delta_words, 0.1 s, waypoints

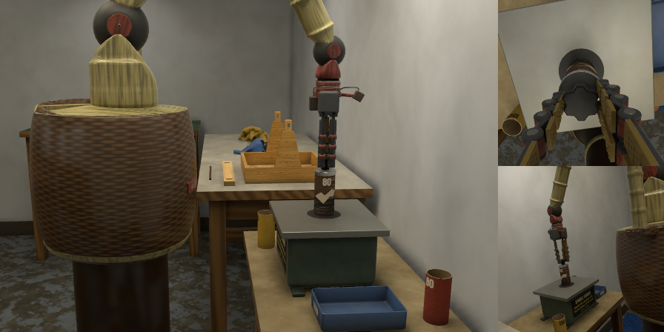R 204 248 1316, 0 100 1, -6 0 -100, 37. Base. Camera 574, 0 20 98, 100 0 0

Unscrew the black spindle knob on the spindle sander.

R right 1 cw 2 open 13 B500500500
